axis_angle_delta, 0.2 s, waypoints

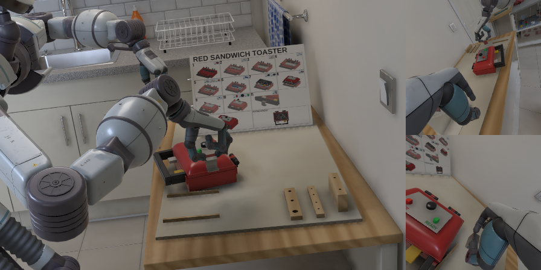R 659 -101 123, 4 1 -100, 95 32 4, 13, tips 25 34 134, 26 79 136, 9 56 78. L 471 381 179, 0 0 -100, -75 67 0, 9, tips 22 -37 153, 23 -79 155, 8 -54 93. Base. Camera 729 -1576 754, -5 93 -35, 99 2 -11

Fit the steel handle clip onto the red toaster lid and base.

right position: -2.5 0.0 0.1; rotation: 0.02 0.02 1.00 9.2; gripper: 0.0; thumb: 0.0 1.1 -0.4; index: 0.2 -1.2 -0.5; middle: 0.0 0.0 0.1
left position: 0.0 0.0 0.0; rotation: 0.96 0.28 0.04 0.1; gripper: 1.0; thumb: 0.0 0.0 0.0; index: 0.0 0.0 0.0; middle: 0.0 0.0 -0.1
base: 0.0 0.0 0.0
